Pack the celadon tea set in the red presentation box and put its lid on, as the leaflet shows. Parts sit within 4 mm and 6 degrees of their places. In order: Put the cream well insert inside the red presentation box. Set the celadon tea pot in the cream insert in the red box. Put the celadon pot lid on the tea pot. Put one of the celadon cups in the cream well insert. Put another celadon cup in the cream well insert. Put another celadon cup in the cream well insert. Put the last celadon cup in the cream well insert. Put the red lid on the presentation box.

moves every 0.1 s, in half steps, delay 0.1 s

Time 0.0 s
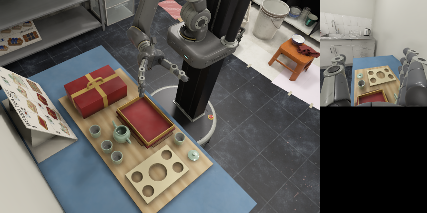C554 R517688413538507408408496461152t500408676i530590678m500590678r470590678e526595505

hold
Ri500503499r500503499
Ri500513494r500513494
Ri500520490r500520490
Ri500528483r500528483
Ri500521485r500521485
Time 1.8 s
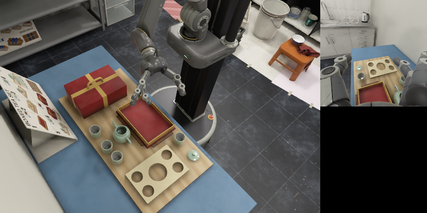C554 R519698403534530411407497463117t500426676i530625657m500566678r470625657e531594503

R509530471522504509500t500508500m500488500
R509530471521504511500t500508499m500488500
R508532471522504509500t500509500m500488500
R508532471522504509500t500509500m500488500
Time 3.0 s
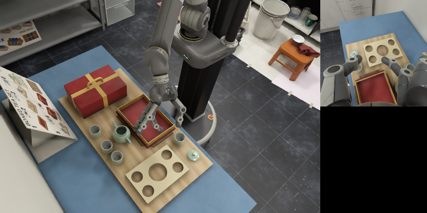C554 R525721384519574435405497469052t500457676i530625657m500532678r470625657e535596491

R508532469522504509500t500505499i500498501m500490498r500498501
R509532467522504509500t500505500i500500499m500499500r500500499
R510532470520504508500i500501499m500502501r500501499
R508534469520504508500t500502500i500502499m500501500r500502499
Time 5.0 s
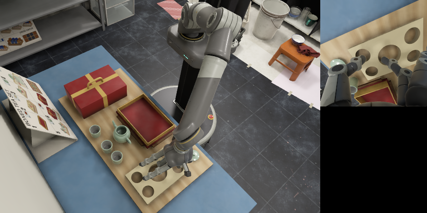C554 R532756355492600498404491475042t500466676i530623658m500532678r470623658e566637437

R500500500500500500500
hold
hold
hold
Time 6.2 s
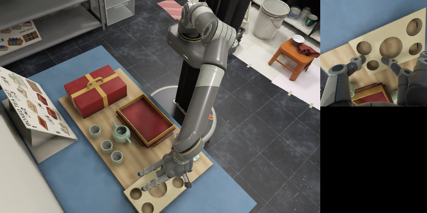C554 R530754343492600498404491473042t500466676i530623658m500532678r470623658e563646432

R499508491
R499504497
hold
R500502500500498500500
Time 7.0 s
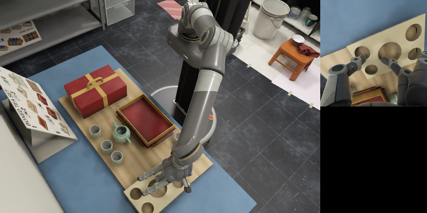C554 R530757340492600498404491473042t500466676i530623658m500532678r470623658e562651430

R499536491t500502500i500501499m500498500r500501499
R502528496t500505499i500501499m500494499r500501499
R500514500t500500501i500504497m500501500r500504497
Rt500499500i500505496r500505496
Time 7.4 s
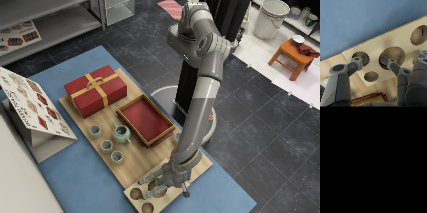C554 R530763339492600498404492473035t500469675i530621660m500528677r470621660e561657428

Ri500503497m500502501r500503497
hold
Rt500503501m500497501
Rt500511500m500488500
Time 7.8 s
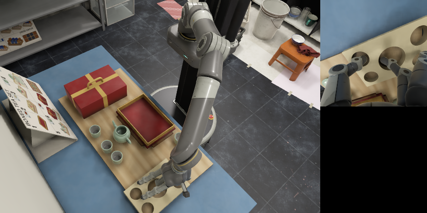C554 R530763339492600498404492473038t500469675i530622659m500530678r470622659e560657428

Rm500488500
Rt500504499m500496499
Rt500509497i500500499m500487495r500500499
Rt500516494i500497502m500476489r500497502
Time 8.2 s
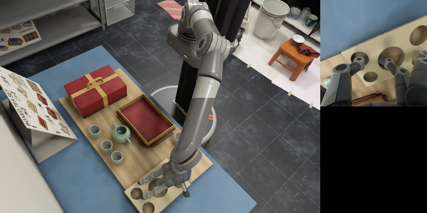C554 R530763339492600498404492473023t500475676i530621660m500521678r470621660e561657428

Rt500522491i500494505m500469485r500494505
R497494501i500494504m500471486r500494504
R497482501t500521492i500496503m500470486r500496503
R499456502497502501500i500496503r500496503
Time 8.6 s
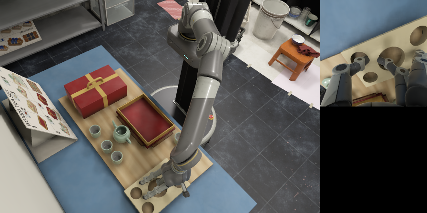C554 R530763339492600498404492473019t500477675i530612667m500519677r470612667e560656428

R499434508499506502500i500494504r500494504
R493424527500518500500i500497502r500497502
R485428543500528500500
R481446553500534500500i500498501r500498501
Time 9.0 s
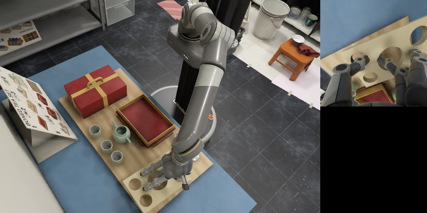C554 R529749343491600498402491483019t500477675i530607671m500519677r470607671e562647432

R482470555502538501500
R482490555503538499500e520470519
R481496557502538501500i500497501r500497502e518472518
R480498559502538501500e514474519
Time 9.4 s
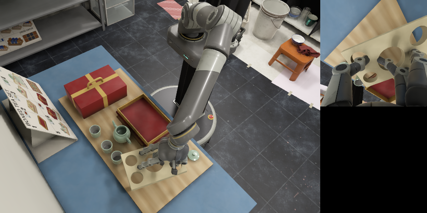C554 R524743355491600500401491511019t500477675i530605672m500519677r470605672e566636438

R478498558502538501500i500496502e512476518
R481500557502538501500i500494503r500500499e513478516
R482500555500536500500e511478515
R479500556500536500500r500499500
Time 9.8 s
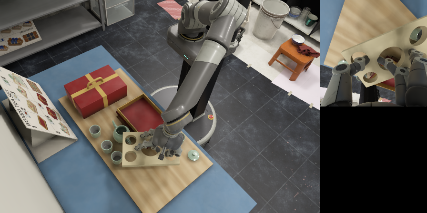C554 R520743368492600503409491540019t500477675i530600674m500519677r470603673e569630442

R480500559502538501500i500497501r500495502
R481498557502538501500i500497501r500494503
R481498557502536501500
R479500556501536498500i500498501r500495502
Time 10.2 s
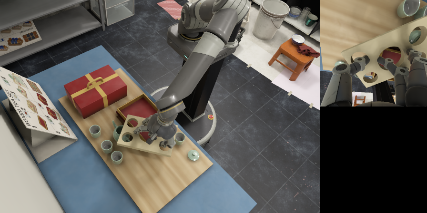C554 R516743381493600505424492564019t500477675i530596675m500519677r470598675e571625446

R479500556500538500500
R479500556502538501500
R481500557502538501500
R481504557502538501500
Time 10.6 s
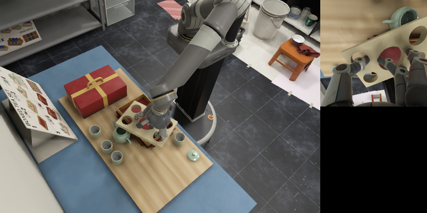C554 R511743393495600506446492584019t500478675i530596676m500520677r470595676e571621449

R479510556502536501500
R481520551500532500500
R485530543502528501500
R491532529503518499500
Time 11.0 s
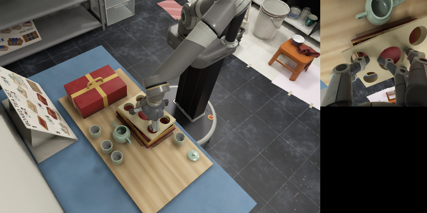C554 R507747405497600507470492595019t500478675i530596676m500520677r470595676e571620451

R495528511
R498518504500502500500
R500508500
hold
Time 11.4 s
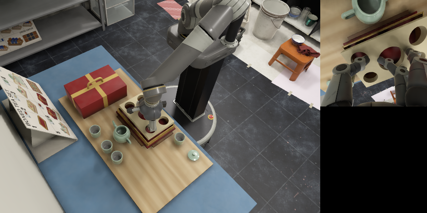C554 R506752408498600508476491597019t500478675i530596676m500520677r470595676e570622448

R500500500
hold
hold
R499502497502498501500
R497504497504498502500
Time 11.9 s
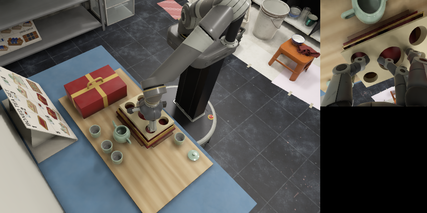C554 R506752408498600508475491597019t500478675i530596676m500520677r470595676e571622448

R497504497506500502500
R498504499506500502500
R501508498
R499512497502498501500
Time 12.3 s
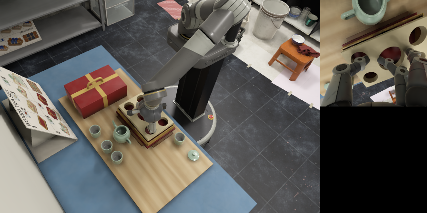C554 R506753407496599512475488596019t500478675i530596676m500520677r470595676e571625446

R498514499
R499512502
R499506502
hold
